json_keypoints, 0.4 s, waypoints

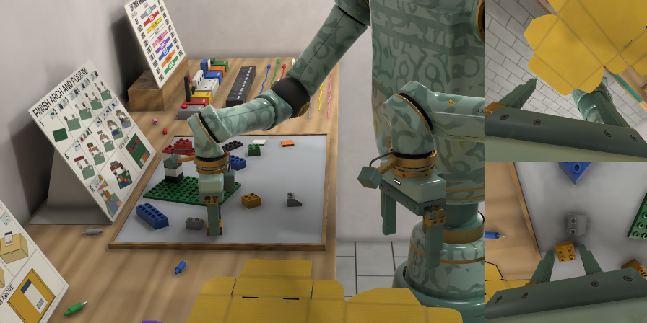R 480 -148 31, 2 0 -100, -39 -92 -1, 48. L 318 320 168, 0 0 -100, -1 -100 0, 110. Base. Camera 905 1207 736, -32 -87 -37, -93 36 -6
{"right": {"points": [478.4, -147.5, 150.5, 493.5, -116.4, 30.7, 467.4, -178.6, 30.3]}, "left": {"points": [317.9, 319.7, 288.1, 317.6, 255.0, 168.0, 318.9, 385.0, 168.3]}, "base": [0.0, 0.0, 0.000]}

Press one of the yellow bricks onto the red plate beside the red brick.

{"right": {"points": [478.9, -147.6, 150.2, 488.9, -128.8, 30.4, 473.1, -166.4, 30.1]}, "left": {"points": [317.8, 319.7, 288.1, 317.6, 255.1, 167.9, 318.9, 385.1, 168.3]}}
